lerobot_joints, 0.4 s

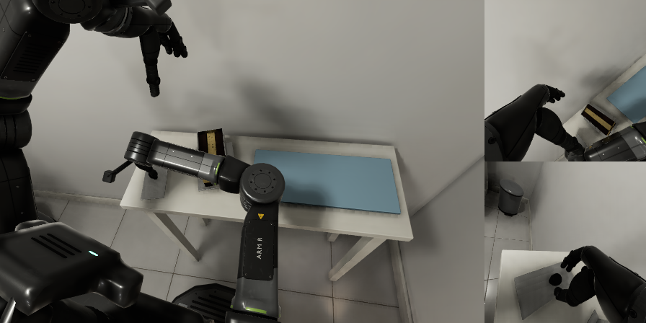R joints 99 -7 -84 82 69 -65 32, 446 228 61, 4 -3 -100, 50 86 0, 41, tips 15 19 124, 24 74 125, 6 75 125, -10 40 66, -22 39 59. L joints 144 12 -78 65 92 -106 54, 474 37 441, 0 0 -100, -100 0 0, 96, tips 15 12 123, 21 -106 124, 4 -106 125, -13 -107 122, -28 -104 102. Torso joints 205. Base. Camera 115 -240 742, 52 22 -83, 28 -96 -8
{"right_j1.pos": 99.1, "right_j2.pos": -6.6, "right_j3.pos": -84.5, "right_j4.pos": 82.4, "right_j5.pos": 69.3, "right_j6.pos": -64.9, "right_j7.pos": 32.1, "right_grip.pos": 43, "right_thumb_x.pos": 15.4, "right_thumb_y.pos": 18.5, "right_thumb_z.pos": 124.2, "right_index_x.pos": 23.7, "right_index_y.pos": 74.4, "right_index_z.pos": 125.3, "right_middle_x.pos": 6.1, "right_middle_y.pos": 74.7, "right_middle_z.pos": 125.1, "right_ring_x.pos": -10.2, "right_ring_y.pos": 40.2, "right_ring_z.pos": 66.2, "right_little_x.pos": -21.6, "right_little_y.pos": 38.7, "right_little_z.pos": 59.5, "left_j1.pos": 143.8, "left_j2.pos": 12.2, "left_j3.pos": -77.9, "left_j4.pos": 64.6, "left_j5.pos": 92.3, "left_j6.pos": -106.5, "left_j7.pos": 53.7, "left_grip.pos": 100, "left_thumb_x.pos": 15.0, "left_thumb_y.pos": 12.0, "left_thumb_z.pos": 123.1, "left_index_x.pos": 21.1, "left_index_y.pos": -105.6, "left_index_z.pos": 124.2, "left_middle_x.pos": 4.0, "left_middle_y.pos": -106.2, "left_middle_z.pos": 125.3, "left_ring_x.pos": -12.6, "left_ring_y.pos": -106.9, "left_ring_z.pos": 121.5, "left_little_x.pos": -28.1, "left_little_y.pos": -104.4, "left_little_z.pos": 102.2, "t1.pos": 204.9, "forward.pos": 0.0, "left.pos": 0.0, "turn_left.pos": 0.0}

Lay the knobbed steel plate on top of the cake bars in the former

{"right_j1.pos": 96.9, "right_j2.pos": -6.3, "right_j3.pos": -86.7, "right_j4.pos": 82.7, "right_j5.pos": 67.2, "right_j6.pos": -62.7, "right_j7.pos": 33.0, "right_grip.pos": 23, "right_thumb_x.pos": 15.4, "right_thumb_y.pos": 30.5, "right_thumb_z.pos": 124.2, "right_index_x.pos": 23.7, "right_index_y.pos": 63.4, "right_index_z.pos": 125.2, "right_middle_x.pos": 6.1, "right_middle_y.pos": 63.7, "right_middle_z.pos": 125.1, "right_ring_x.pos": -10.2, "right_ring_y.pos": 40.2, "right_ring_z.pos": 65.6, "right_little_x.pos": -21.4, "right_little_y.pos": 38.7, "right_little_z.pos": 59.5, "left_j1.pos": 143.5, "left_j2.pos": 12.3, "left_j3.pos": -78.0, "left_j4.pos": 64.9, "left_j5.pos": 92.3, "left_j6.pos": -106.4, "left_j7.pos": 53.9, "left_grip.pos": 100, "left_thumb_x.pos": 15.0, "left_thumb_y.pos": 12.0, "left_thumb_z.pos": 123.1, "left_index_x.pos": 21.1, "left_index_y.pos": -105.6, "left_index_z.pos": 124.2, "left_middle_x.pos": 4.0, "left_middle_y.pos": -106.2, "left_middle_z.pos": 125.3, "left_ring_x.pos": -12.6, "left_ring_y.pos": -106.9, "left_ring_z.pos": 121.5, "left_little_x.pos": -28.2, "left_little_y.pos": -104.4, "left_little_z.pos": 102.2, "t1.pos": 206.2, "forward.pos": 0.1, "left.pos": -0.2, "turn_left.pos": 0.0}
